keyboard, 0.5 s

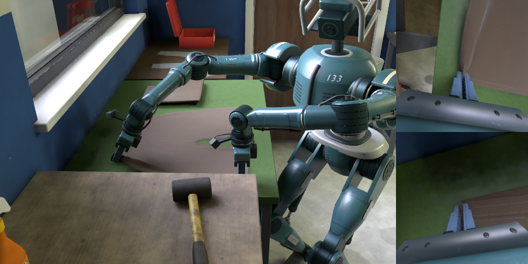R -312 746 1236, -50 87 4, 9 0 100, 8. L 108 741 1084, 0 100 1, 8 -1 100, 5. Base. Camera 1565, -2 47 88, 100 4 0

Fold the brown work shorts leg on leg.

R> d1 r20 w6 x3 L> d1 r53 w19 x5
